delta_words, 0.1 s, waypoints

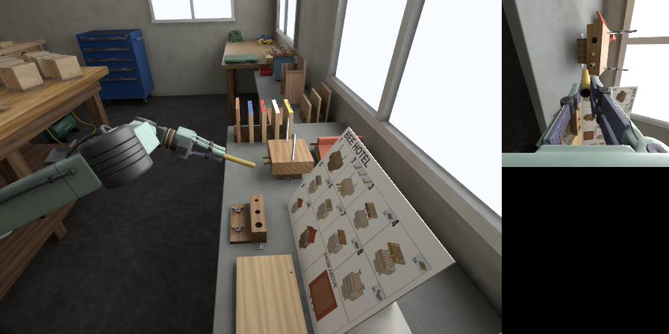R -117 446 738, 92 39 3, 39 -92 2, 16. Base. Camera 568, -1 56 83, 100 2 0

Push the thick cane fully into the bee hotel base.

R left 6 down 17 away 30 tipright 8 close 16 B500500500
